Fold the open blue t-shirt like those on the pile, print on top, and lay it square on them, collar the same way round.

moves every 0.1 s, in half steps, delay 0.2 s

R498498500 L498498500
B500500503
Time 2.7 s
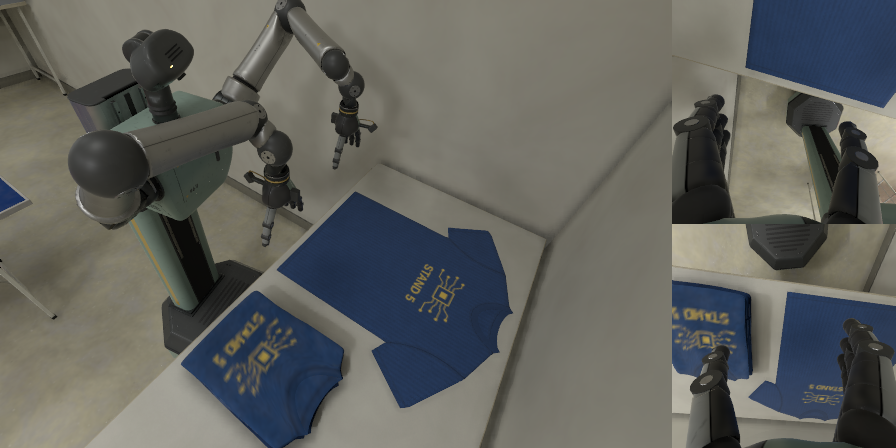C548 R474666407501600500538500592126t500425645i523574647m500574647r477574647e421581353 L518668491499600500462500408126t500576645i523426647m500426647r477426647e469583547

R496500498 B500500511
L496498500 B500500521
L496498500 B500500532
R498498502 B500500542
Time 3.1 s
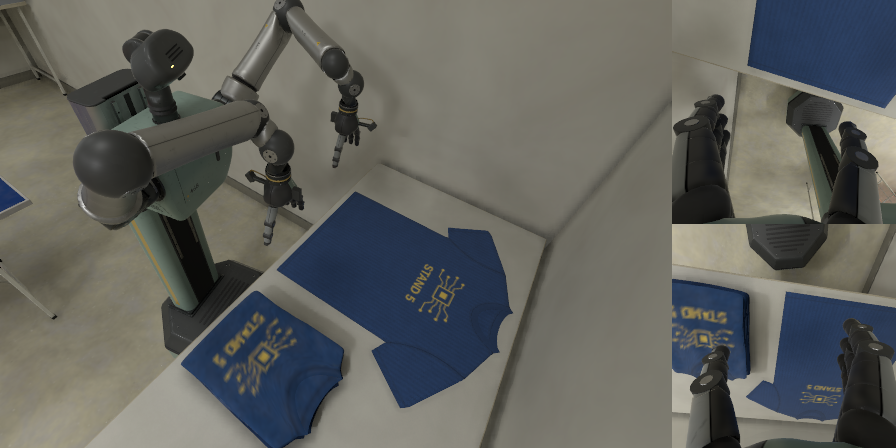C548 R475666409501600500536499593126t500425645i523574647m500574647r477574647e423581353 L517668494499600500464500407126t500576645i523426647m500426647r477426647e468583548

B500500551
B500500560
B500500566
B500500572
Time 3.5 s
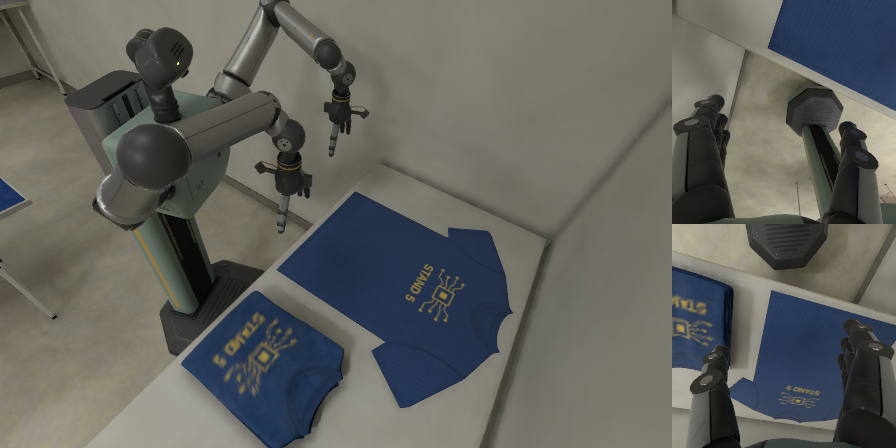C548 R482666424501600500521500598126t500425645i523574647m500574647r477574647e439581361 L509668514499600500479500402126t500576645i523426647m500426647r477426647e451583561

B500500575
B500500578
B500500580
B500500577
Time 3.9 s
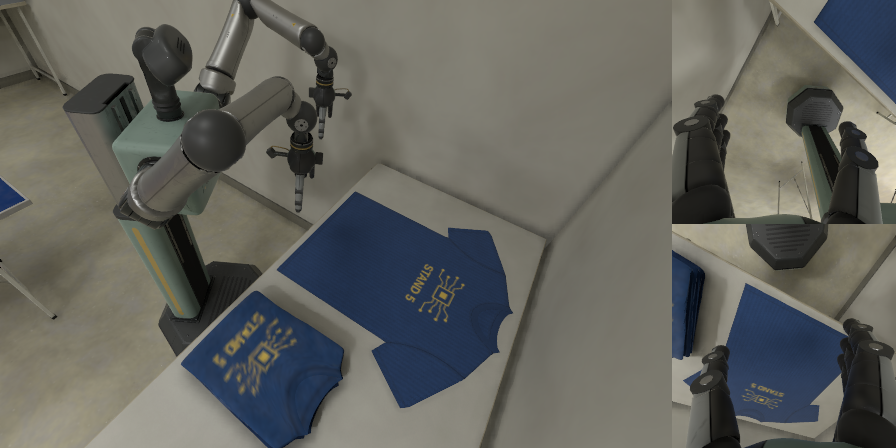C548 R487666447501600500498500600126t500425645i523574647m500574647r477574647e460581376 L493668541499600500502500400126t500576645i523426647m500426647r477426647e426583573

B500500577
B500500574
B500500570
B500500561
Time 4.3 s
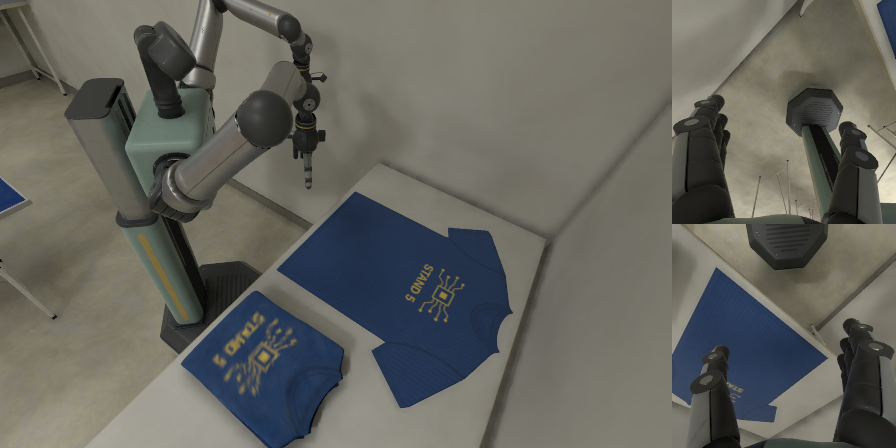C548 R486666471500600500475500597126t500425645i523574647m500574647r477574647e476581396 L471668564499600499525500403126t500576645i523426647m500426647r477426647e398583580

B500500555
B500500545
B500500536
B500500526
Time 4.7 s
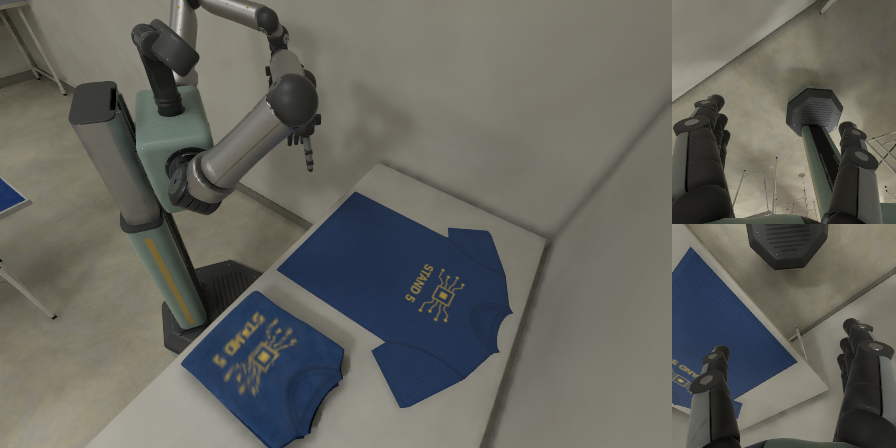C548 R482666488500600500459500591126t500425645i523574647m500574647r477574647e485581412 L451668577499600499541499409126t500576645i523426647m500426647r477426647e377583580

B500500515
hold
hold
B500500500
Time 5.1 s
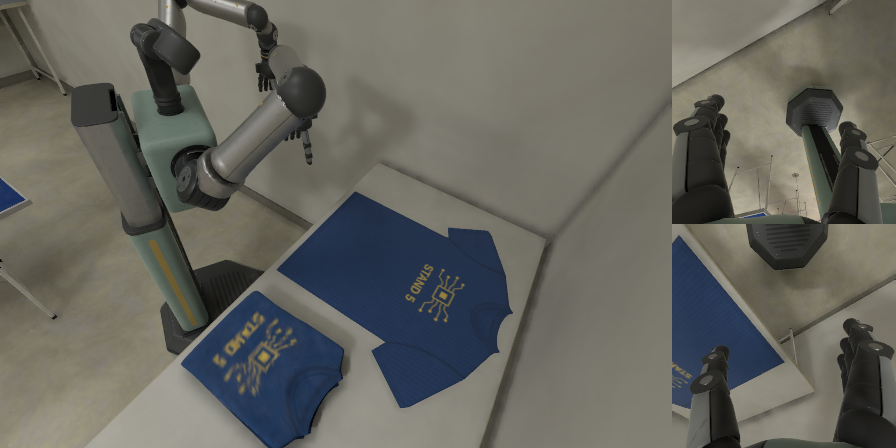C548 R480666493500600501455500589126t500425645i523574647m500574647r477574647e487581417 L445668580499600499545499411126t500576645i523426647m500426647r477426647e370583580

R502500500
R510500507504502498500
R527500518508506494500
R548502529513508491500
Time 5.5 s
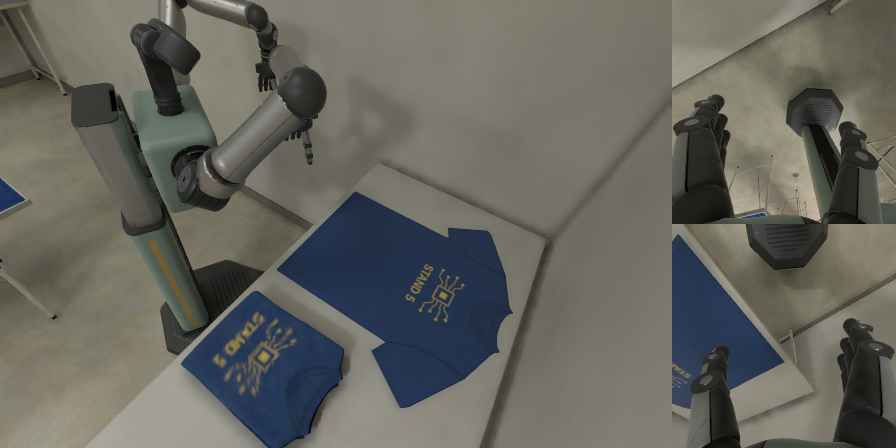C548 R481666494501600502455499589126t500425645i523574647m500574647r477574647e488582417 L445668580499600499545500411126t500576645i523426647m500426647r477426647e370583579

R568504538515512489500e519522513
R589506545519516483500e527530514
R609508549521520479500e527532514
R630508544522524475500e529536514
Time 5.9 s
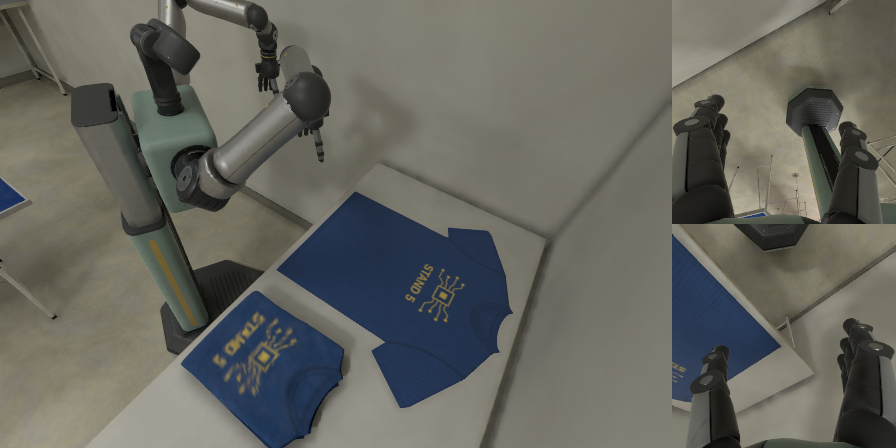C548 R496667503510599512463492593126t500425645i523574647m500574647r477574647e492586419 L445668580499600499545500411126t500576645i523426647m500426647r477426647e370583579

R650510533520528469500e531542514
R667512520518530465500e533548514
R684514503516534461500e535554514
R690516479513538457500e535558514
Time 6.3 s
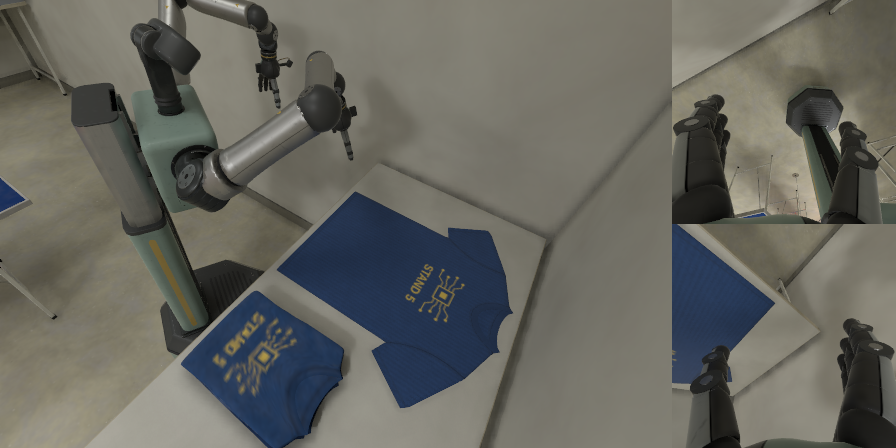C548 R528669512532592522480484597126t500425645i523574647m500574647r477574647e498594423 L445668580499600499545500411126t500576645i523426647m500426647r477426647e370583580

R693518452507542452500e533562514
R687518427499542452500e529562514
R678516405493542449500e529566512
R659514387489542449500e525566510
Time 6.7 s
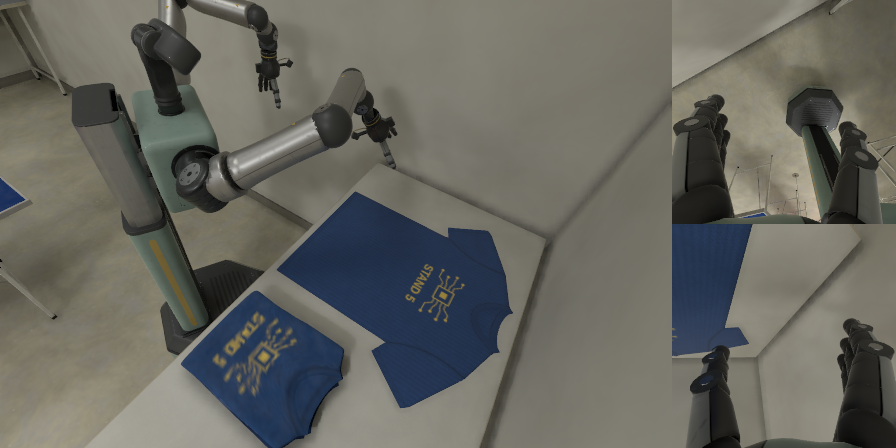C548 R571673504564576512504482598126t500425645i523574647m500574647r477574647e505607426 L445668580499600499545500411126t500576645i523426647m500426647r477426647e370583579

R636510374483540453500e521564509
R614504369479538455500e519566509
R592500367475536456500e515564509
R570496370472532460500e512556507
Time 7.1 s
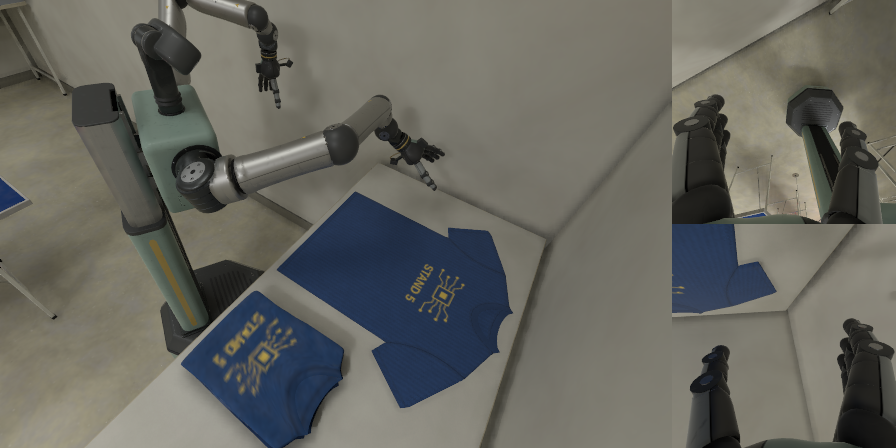C548 R603675479585549482528487595126t500425645i523574647m500574647r477574647e510620427 L445668580499600499545500411126t500576645i523426647m500426647r477426647e370583580

R551490381472528464500e512552507
R534488398472524468500e508548508
R521488413474522472500e505546512
R512488433479518479500e504540508
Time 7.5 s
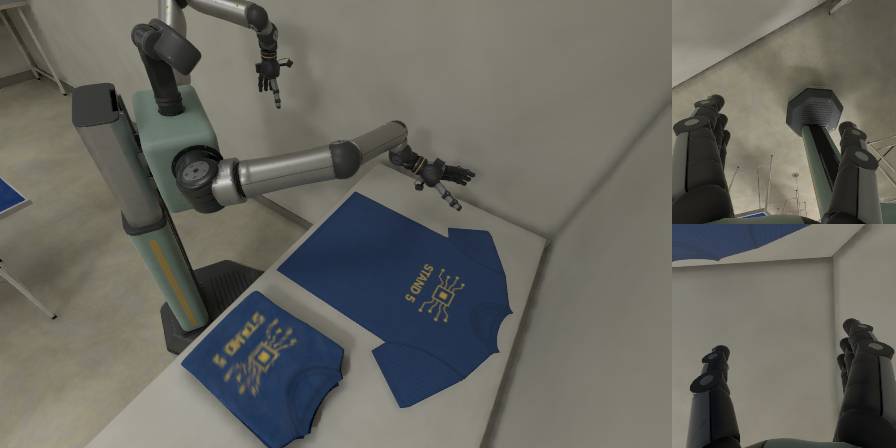C548 R616673453587520456546496589126t500425645i523574647m500574647r477574647e512631428 L445668580499600499545500411126t500576645i523426647m500426647r477426647e370583579

R505490450485512485500e502526506
R502492466489508489500e502520506
R499494484e500512504
Re500504508
